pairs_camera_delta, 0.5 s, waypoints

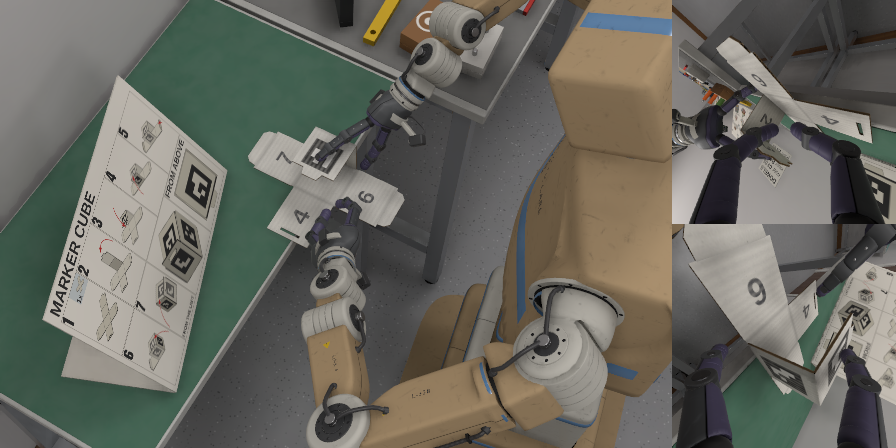R 17 -115 1741, -65 67 37, -53 -5 -85, 126, tips 0 -74 146, 0 75 146. L -4 -24 1683, -3 -55 83, -78 53 32, 13, tips 0 16 145, 0 -14 145. Base. Camera 2398, 0 -46 -89

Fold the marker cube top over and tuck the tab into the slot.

R: position x=+0 y=+1 z=+2 rotation rx=+0.0 ry=+0.1 rz=-0.1 thumb thumb_x=+0 thumb_y=+0 thumb_z=+0 index index_x=+0 index_y=-4 index_z=+1 | L: position x=-4 y=+36 z=-4 rotation rx=+12.9 ry=+15.8 rz=-27.0 grip=+5 thumb thumb_x=+0 thumb_y=+2 thumb_z=+2 index index_x=+0 index_y=-3 index_z=+2 | base forward=+0 left=+0 turn_left=+0.0
